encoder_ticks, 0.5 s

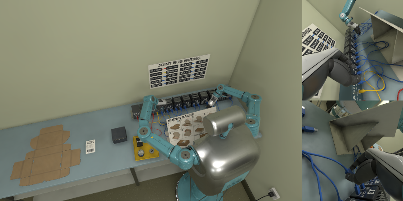R joints 74 55 -82 76 121 -72 -109, 482 -298 84, 20 9 -98, -41 91 0, 3, tips 15 33 124, 17 59 125, 6 45 63. L joints 90 34 -80 70 112 -68 -50, 564 133 218, 1 -2 -100, -15 99 -3, 15, tips 15 -26 124, 15 -68 126, 6 -44 74. Torso joints 352. Base. Camera -277 550 1492, 59 -23 -78, -41 -91 -5
2890,2678,1110,2909,3421,1224,811,3,15,33,124,17,59,125,6,45,63,3070,2430,1135,2847,3318,1275,1478,15,15,-26,124,15,-68,126,6,-44,74,352,0,0,2048

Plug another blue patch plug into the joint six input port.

2869,2675,1093,2988,3301,1504,1196,0,17,51,118,19,42,119,6,44,63,3071,2430,1135,2847,3318,1274,1478,15,15,-26,124,15,-68,126,6,-44,74,352,0,0,2048
